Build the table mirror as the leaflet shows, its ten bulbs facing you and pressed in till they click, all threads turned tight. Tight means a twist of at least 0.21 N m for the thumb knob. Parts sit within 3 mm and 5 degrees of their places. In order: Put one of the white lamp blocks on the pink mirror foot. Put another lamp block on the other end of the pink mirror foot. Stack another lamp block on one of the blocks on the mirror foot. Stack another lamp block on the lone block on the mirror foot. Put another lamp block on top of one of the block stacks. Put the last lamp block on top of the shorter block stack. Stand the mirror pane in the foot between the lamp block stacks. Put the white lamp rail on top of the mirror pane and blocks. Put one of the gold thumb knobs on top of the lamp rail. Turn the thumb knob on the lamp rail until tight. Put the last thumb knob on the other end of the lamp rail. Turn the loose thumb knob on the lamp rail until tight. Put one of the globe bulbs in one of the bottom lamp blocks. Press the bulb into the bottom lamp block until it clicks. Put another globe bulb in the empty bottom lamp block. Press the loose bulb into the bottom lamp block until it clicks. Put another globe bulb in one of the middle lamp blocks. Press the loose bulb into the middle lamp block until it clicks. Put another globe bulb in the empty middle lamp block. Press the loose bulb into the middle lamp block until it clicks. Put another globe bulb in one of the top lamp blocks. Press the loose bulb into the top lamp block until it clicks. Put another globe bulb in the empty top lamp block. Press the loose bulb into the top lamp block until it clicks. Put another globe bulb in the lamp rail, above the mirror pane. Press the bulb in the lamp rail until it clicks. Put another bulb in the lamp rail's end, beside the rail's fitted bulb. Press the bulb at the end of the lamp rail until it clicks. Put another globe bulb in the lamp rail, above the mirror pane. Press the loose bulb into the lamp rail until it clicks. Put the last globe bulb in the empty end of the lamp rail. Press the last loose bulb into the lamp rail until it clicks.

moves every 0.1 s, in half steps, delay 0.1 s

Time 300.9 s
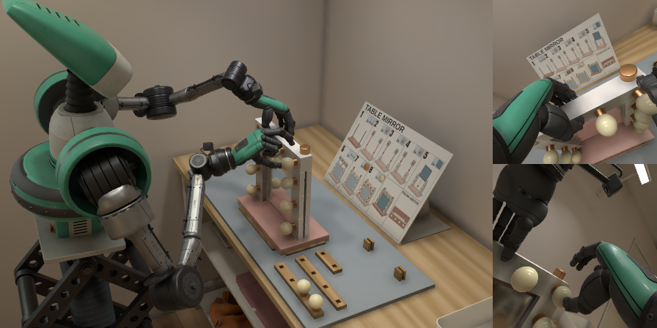C528 R521669583589542517541409508055t509507623i524577625m506578626r490540566l479539560e457709496 L518676612509598482409500458030t517466622i521421626m504421628r488421622l473421609e430666657

Rt510517501
Rt511519501 Lt503471486i498531492r500506499
Rt512522501
Rt513523500
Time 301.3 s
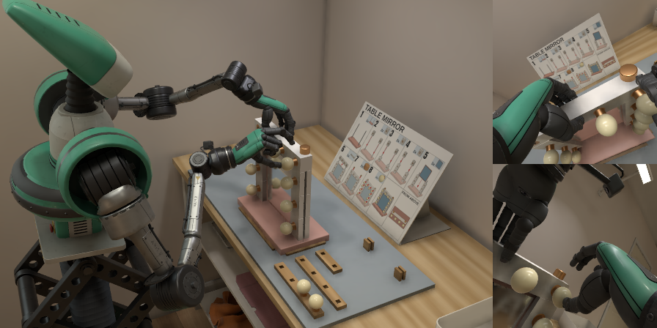C528 R521668583589542517541409508056t509506624i524577625m506578626r490540566l479539560e457709496 L518676612509598483409500458030t516466622i521421626m504421627r488421622l473421609e430666657

Rt514525499
Rt514526499
Rt515528498
Rt516529498
R512504499t516530497 L494500495
R494512488t517531496 L504500500e504492500
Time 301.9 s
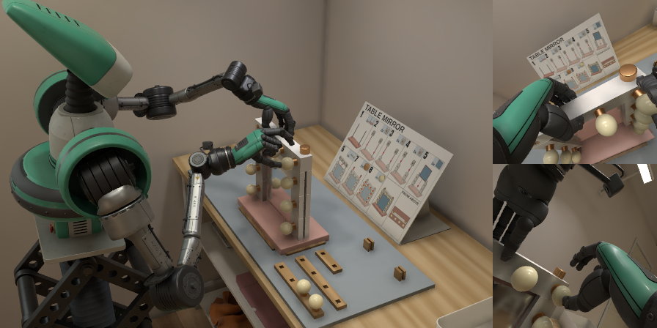C528 R520669583589543516542410509052t512510625i524577625m506578626r490540566l479539560e457709496 L519676612508598482409500458030t516466622i521422626m504421627r488421622l473421609e430666657

R482518478501500494500t516531495 L511500505
R481520471499500502500 L509500504t503470486i500528492m500518494
R497526459492502516500t503511497 Lt503471488i500523494m500514496
R527542442484500534500t492485503e502482450 Lt503473490i499519495m500511497l500502500
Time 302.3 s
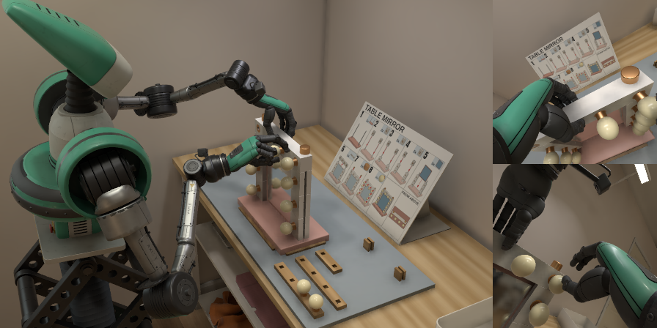C528 R517673577587546515545411510023t527539620i524577625m506578626r490540566l479539560e454709489 L520676613507598482409499458030t516471623i522427626m504426626r488425621l473425609e431664657

R550556428475500548500t489479504e514470442 Lt502474490i499518495
R557566421472500555500t490481503e519466445 Lt502476491i499517496m500510497r499501500
R552570423470500559500e520466454 Li499516496
R545576424470500559500e521468461 Lt503471489i499518496m501511497r500502500l500502500
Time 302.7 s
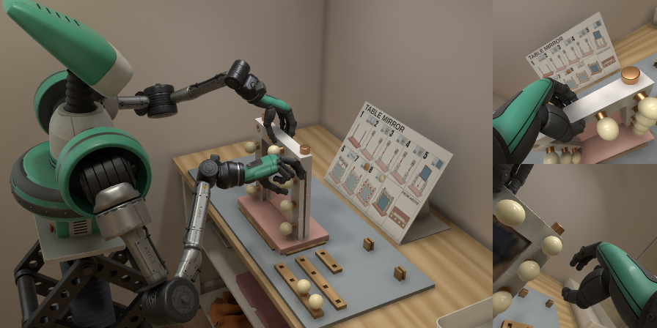C528 R527687562566575504572436525045t516518625i524577625m506578626r490540566l479539560e457703478 L520676613507598482409499458030t516472623i521427626m503426626r487425621l473426609e431664657

R536578424470500559500 Lt504467486i499520495m501512497
R524582425469498561500 Lt504465485i500521494m501512496r500503500
R517584426469498561500 Lt504466485l500502500
R510588427470500559500 Lt504468487
